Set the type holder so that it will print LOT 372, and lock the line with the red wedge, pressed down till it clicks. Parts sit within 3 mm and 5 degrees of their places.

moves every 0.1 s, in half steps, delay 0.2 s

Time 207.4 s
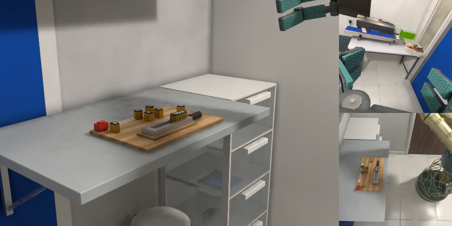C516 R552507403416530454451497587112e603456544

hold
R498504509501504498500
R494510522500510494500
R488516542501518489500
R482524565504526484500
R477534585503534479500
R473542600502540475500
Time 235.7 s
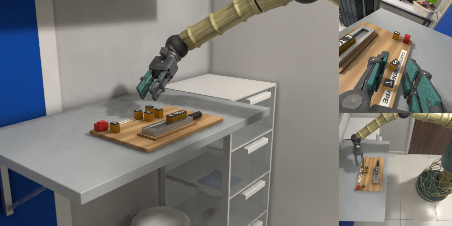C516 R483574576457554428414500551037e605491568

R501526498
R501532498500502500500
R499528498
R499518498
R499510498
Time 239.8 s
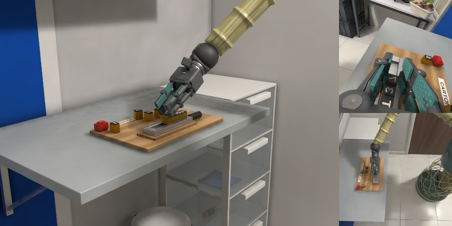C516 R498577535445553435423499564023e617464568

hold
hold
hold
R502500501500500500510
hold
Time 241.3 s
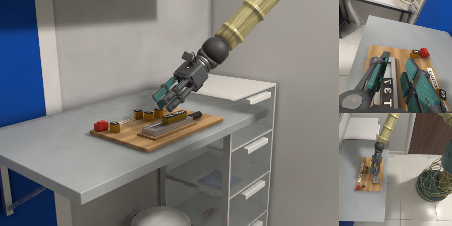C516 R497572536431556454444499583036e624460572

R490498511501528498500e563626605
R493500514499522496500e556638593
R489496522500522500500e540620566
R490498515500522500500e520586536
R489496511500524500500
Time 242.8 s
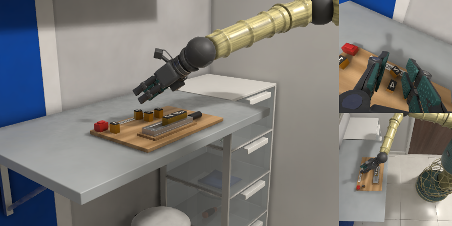C516 R481571558431559543553501585037e624508590

R480510520505554503500
R484512517505548503500
R490510509504534501500
R496510501502520499500
R499504498502510499500
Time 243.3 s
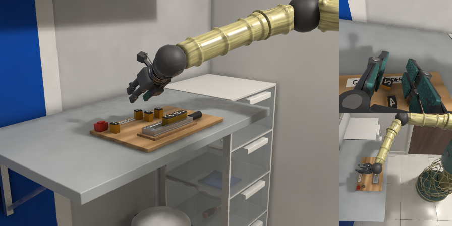C516 R476574565458555572587500550037e606513574

hold
hold
R498500499500500500500
hold
hold
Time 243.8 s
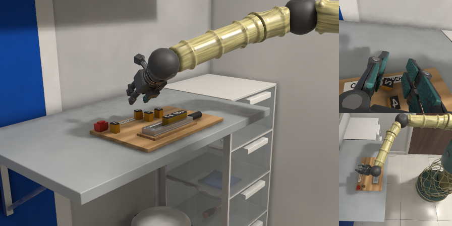C516 R475574565463554576590500544037e602514569

R498508499
R496520499
R498528499
R499528498
R500522500
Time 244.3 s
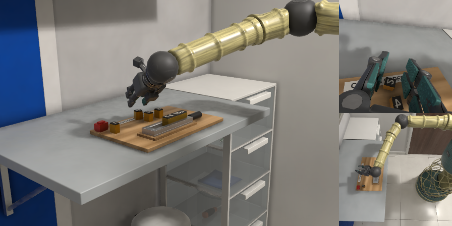C516 R475577565463554576590500544037e601516569

R500512500
hold
hold
R500498500500500500463
hold
hold
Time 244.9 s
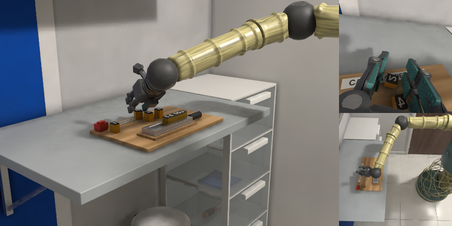C516 R475581564463554576590500544037e601518568

hold
hold
hold
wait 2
R501472498501494502500
R503442495501484502500
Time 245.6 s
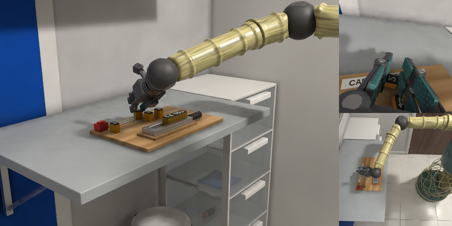C516 R474581565463554576590500544023e601518568

R508422490502470501500
R511422480505460503500
R518444473503450503500
R521468463503444503500
R525486460503442503500e575494563
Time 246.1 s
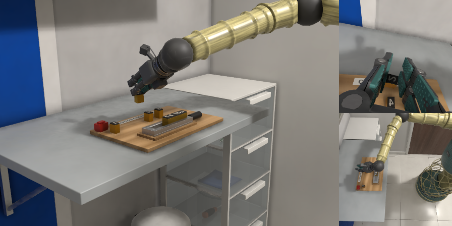C516 R476565561445552565576500565023e609508576

R527496455503442503500e573500557
R530500451501442504500
R532500448501440502500
R532498448500440500500
R532500448498440501500
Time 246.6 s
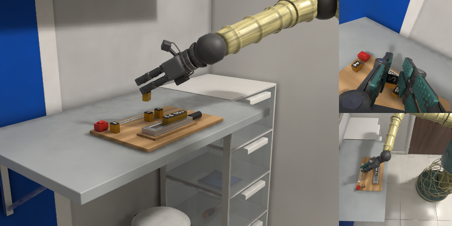C516 R484563549417549529532499595023e628504592

R528502451499442498500
R527502454499442498500
R521500461499446496500
R517500469501452496500
R512504474501454496500
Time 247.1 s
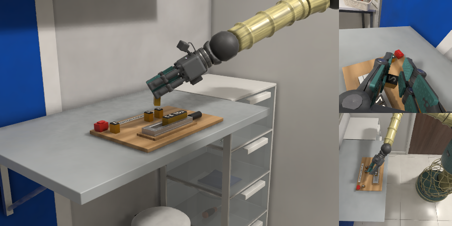C516 R492563536415549482479500598023e640496598

R509514481503452495500
R507524488503452495500e433408412
R502534493505454495500
R501544498505458495500
R500538500503470497500
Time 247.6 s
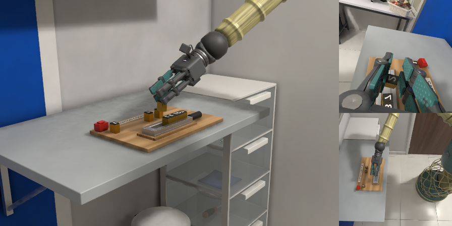C516 R495566530433552448439500579023e630467581

R499526498502482499500
R502512499
hold
hold
hold
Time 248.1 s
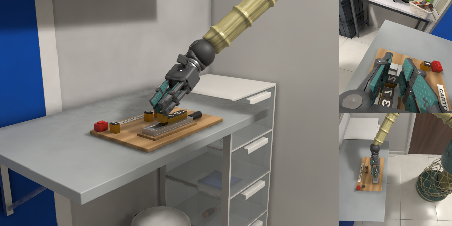C516 R495574531445554436424500565023e620468573

R498506499499498498500
R498514499499498496500
R500518500
R501516502
R502512501
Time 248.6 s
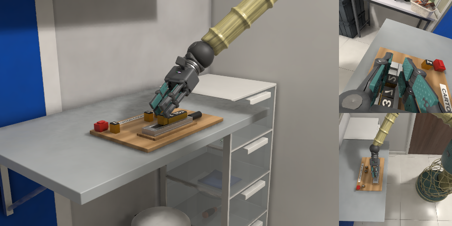C516 R495576531447555436423501564023e619469573

R502508501
hold
R502500499
hold
hold
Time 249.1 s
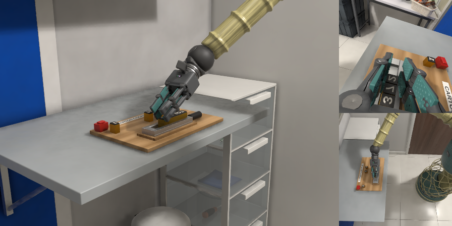C516 R495578531447555436424501564023e618471574

R500500500498500501510
hold
hold
hold
R500498500
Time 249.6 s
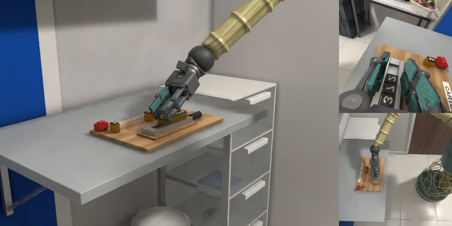C516 R495579531447554435424501564033e618472574

R500490500
R500484500
R499480498502498499500
R493480498502496499497
R473484501500496500500
R453492502500496500500
